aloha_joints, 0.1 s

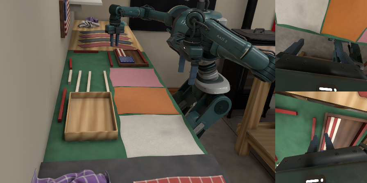R joints 83 67 -77 110 -90 98 -72, 421 -322 74, -1 0 -100, -91 -40 1, 24. L joints 101 108 -69 132 110 -115 28, 219 420 172, 0 0 -100, 0 -100 0, 110. Torso joints 318. Base. Camera 582 1309 535, -18 -88 -43, -98 17 8
[1.763, 1.884, -1.201, 2.302, 1.918, -2.009, 0.486, 1.00, 1.456, 1.170, -1.338, 1.912, -1.565, 1.711, -1.250, 0.22, 0.318, 0.000, 0.000, 0.000]

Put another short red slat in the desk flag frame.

[1.763, 1.884, -1.201, 2.302, 1.918, -2.009, 0.486, 1.00, 1.457, 1.131, -1.336, 1.824, -1.583, 1.709, -1.439, 0.22, 0.318, 0.000, 0.000, 0.000]
